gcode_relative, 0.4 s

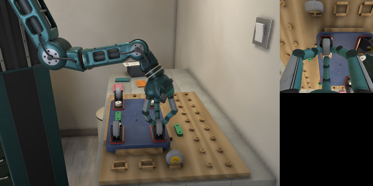R 375 330 916, 0 0 -100, -89 -46 0, 24, tips 0 -22 151, 18 10 151, -16 9 150. Base. Camera 922 -138 1323, -75 53 -40, 59 81 -1

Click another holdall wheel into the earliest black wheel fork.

G91 G1 X-0.1 Y-0.1 Z14.7 A0.0 B0.0 C0.0 S26.8
M100 (index) 1.2 1.0 0.0
M100 (middle) -2.3 1.5 0.5
